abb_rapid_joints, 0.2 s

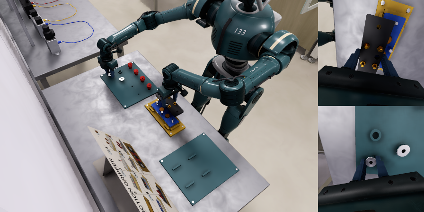R joints 55 47 -53 60 -116 87 -12, 539 -430 25, 0 -1 -100, -32 95 -1, 26. L joints 91 9 -108 92 -89 72 -8, 414 -26 82, 0 -1 -100, 100 -2 0, 56. Torso joints 453. Base. Camera 911 584 1035, -36 -51 -78, -82 58 0
T_ROB_R: MoveAbsJ [54.6,46.7,-52.6,60.5,-116.0,86.7,-12.0], vmax, fine, tool0;
T_ROB_R: g_MoveTo 26.4;
T_ROB_L: MoveAbsJ [91.3,8.8,-107.6,92.2,-89.3,72.2,-8.2], vmax, fine, tool0;
T_ROB_L: g_MoveTo 55.7;
Set_torso [453.2];
Set_base [0.0,0.0,0.0];

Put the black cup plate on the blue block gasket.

T_ROB_R: g_MoveTo 14.8;
T_ROB_L: MoveAbsJ [90.8,9.3,-107.3,88.5,-88.2,72.8,-12.0], vmax, fine, tool0;
T_ROB_L: g_MoveTo 42.8;
Set_base [-0.1,0.1,0.0];
